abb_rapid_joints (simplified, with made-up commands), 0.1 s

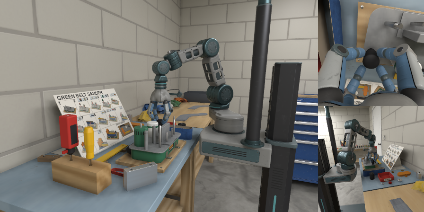R joints 61 -111 14 105 -1 61 -8, 374 139 125, 0 1 -100, 52 85 0, 43, tips 0 -31 158, 31 0 158, 0 31 158, -31 0 158. Torso joints 575. Base. Camera -93 1059 370, 45 -88 -17, -89 -46 1
MoveAbsJ [60.6,-110.8,14.0,104.8,-0.7,61.1,-7.7], v10, fine, tool0;
g_MoveTo 42.9;
Set_thumb [0.0,-30.8,157.7];
Set_index [30.9,0.0,157.5];
Set_middle [0.0,31.1,157.6];
Set_ring [-31.0,0.0,157.8];
Set_torso [575.5];
Set_base [0.0,0.0,0.0];

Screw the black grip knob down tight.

MoveAbsJ [57.7,-108.3,12.4,106.9,-0.7,60.7,-35.7], v150, fine, tool0;
g_MoveTo 43.4;
Set_thumb [0.0,-31.6,157.5];
Set_index [31.5,0.0,157.2];
Set_middle [0.0,31.2,157.6];
Set_ring [-31.0,0.0,158.1];
